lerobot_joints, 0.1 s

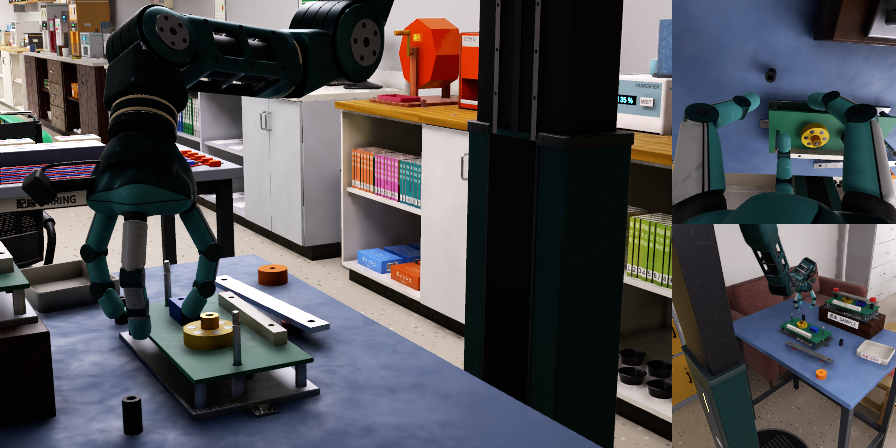R joints -25 23 75 28 -68 134, 499 244 945, 1 0 -100, -39 -92 -1, 65, tips 0 -41 152, 35 20 153, -35 20 153. Torso joints 843. Base. Camera 681 1061 1202, -40 -89 -21, -91 41 -1
{"j1.pos": -24.6, "j2.pos": 22.7, "j3.pos": 74.9, "j4.pos": 27.7, "j5.pos": -67.8, "j6.pos": 134.0, "grip.pos": 44, "thumb_x.pos": 0.0, "thumb_y.pos": -41.2, "thumb_z.pos": 152.5, "index_x.pos": 34.8, "index_y.pos": 20.1, "index_z.pos": 152.9, "middle_x.pos": -35.0, "middle_y.pos": 20.2, "middle_z.pos": 152.8, "t1.pos": 843.0, "forward.pos": 0.0, "left.pos": 0.0, "turn_left.pos": 0.0}

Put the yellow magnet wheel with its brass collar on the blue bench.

{"j1.pos": -22.5, "j2.pos": 20.5, "j3.pos": 81.3, "j4.pos": 32.0, "j5.pos": -77.4, "j6.pos": 125.9, "grip.pos": 46, "thumb_x.pos": 0.0, "thumb_y.pos": -42.2, "thumb_z.pos": 152.4, "index_x.pos": 36.3, "index_y.pos": 20.9, "index_z.pos": 153.0, "middle_x.pos": -36.5, "middle_y.pos": 21.0, "middle_z.pos": 152.7, "t1.pos": 843.0, "forward.pos": 0.0, "left.pos": 0.0, "turn_left.pos": 0.0}
